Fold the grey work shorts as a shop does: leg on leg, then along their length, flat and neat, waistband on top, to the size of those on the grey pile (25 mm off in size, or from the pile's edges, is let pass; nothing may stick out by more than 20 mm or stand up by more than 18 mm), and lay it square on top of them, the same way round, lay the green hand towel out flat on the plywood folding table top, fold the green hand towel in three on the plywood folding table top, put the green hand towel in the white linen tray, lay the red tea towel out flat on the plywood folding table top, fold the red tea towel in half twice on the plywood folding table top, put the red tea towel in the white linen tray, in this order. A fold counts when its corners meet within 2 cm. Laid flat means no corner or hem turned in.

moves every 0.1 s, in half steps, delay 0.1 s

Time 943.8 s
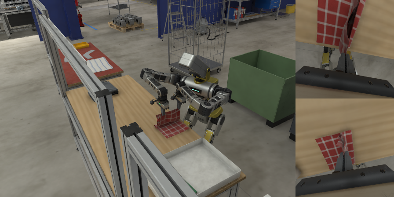C530 R517760627500600510450492586003e487699685 L550760646495599509451490586002e587719578

R492490512493500496500 L494492513
hold
hold
hold
hold
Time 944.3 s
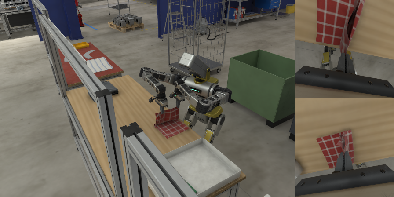C530 R516758629503600506450496586003e484700691 L549759648496600506451493587002e584716582

hold
hold
hold
hold
hold
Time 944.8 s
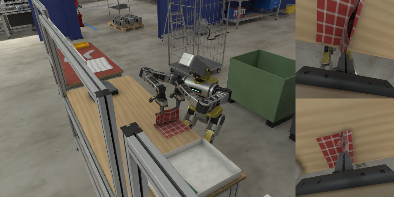C530 R516759629503600506450496586003e485700691 L549759648496600506451493587002e584716582

hold
R497498503 L498496506498500499500
R493496508498502499500 L494492513497500497500
R494494510e497494519 L491492516495500496500
R494494510498500499500 L493492515495500496500
R495494509498500499500 L493492515497498497500
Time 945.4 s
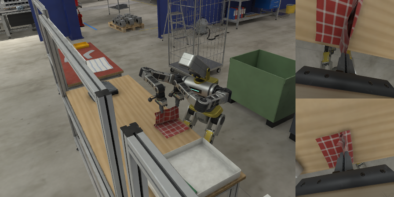C530 R515758631504600505451497587003e484699694 L547757651497600504451495587002e581715585

R495494509497500497500 L493492515497500497500
R495494509 L493492515497500497500
R495494509497500500500 L493492515497500497500
hold
L499498502
